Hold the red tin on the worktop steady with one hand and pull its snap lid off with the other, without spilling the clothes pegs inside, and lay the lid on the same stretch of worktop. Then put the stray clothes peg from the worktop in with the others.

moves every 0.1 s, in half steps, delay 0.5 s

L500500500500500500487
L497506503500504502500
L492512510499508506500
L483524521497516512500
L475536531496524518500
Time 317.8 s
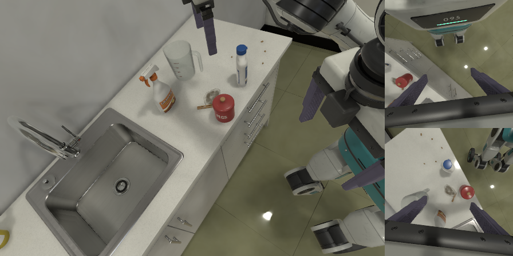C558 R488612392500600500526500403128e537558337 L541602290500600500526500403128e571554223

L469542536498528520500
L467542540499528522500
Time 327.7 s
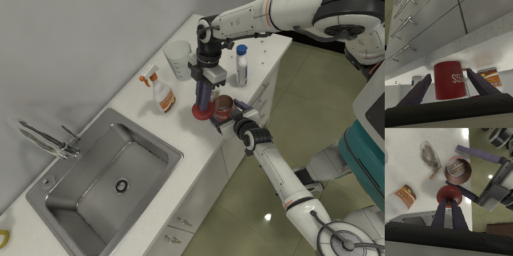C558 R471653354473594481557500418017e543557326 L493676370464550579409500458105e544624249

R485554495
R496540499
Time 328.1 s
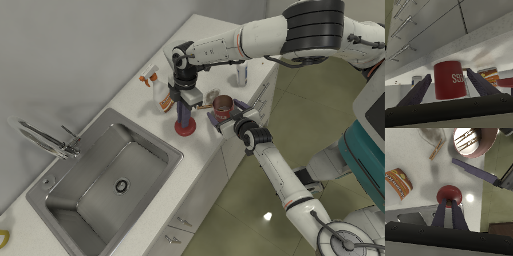C558 R455665346473594480557500418017e533568327 L493676370464550579409500458105e544624249

R500504500
hold
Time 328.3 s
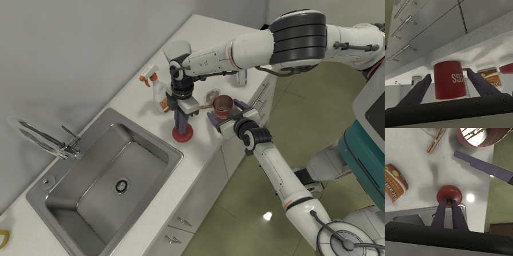C558 R453671345472594480557500418017e530572327 L493676370464550579409500458105e544624249

hold
hold
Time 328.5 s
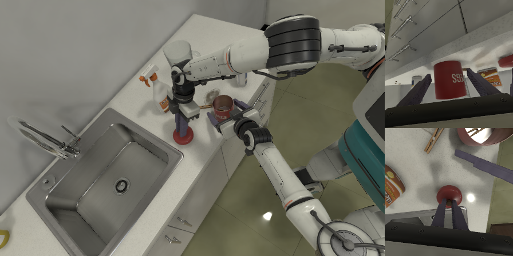C558 R453674345472594480557500418017e529573327 L493676370464550579409500458105e544624249

hold
hold
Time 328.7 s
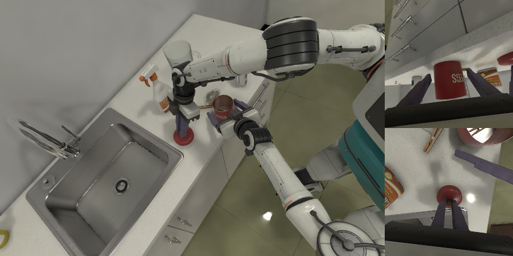C558 R453675345472594480557500418027e529574327 L493676370464550579409500458105e544624249

R503482503 L504484493
R506464508 L507464485
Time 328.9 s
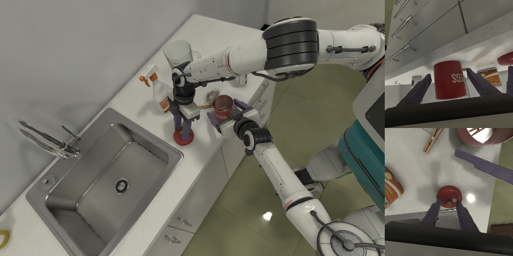C558 R453675345472594480557500418045e529574327 L493676370464550579409500458105e544624249

R518450522502504498500 L511442478
R528448539503510495491 L512430472
R532464548505520489500 L515426462
R532488550507526485500 L520432455
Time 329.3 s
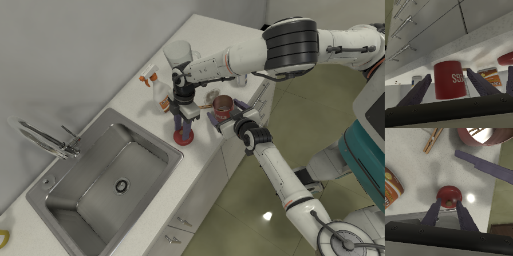C558 R453675345472594480557500418045e529573327 L493675370464550579409500458105e544623248

R532506550508528483500 L526444440
R532512550508530483500 L529452425
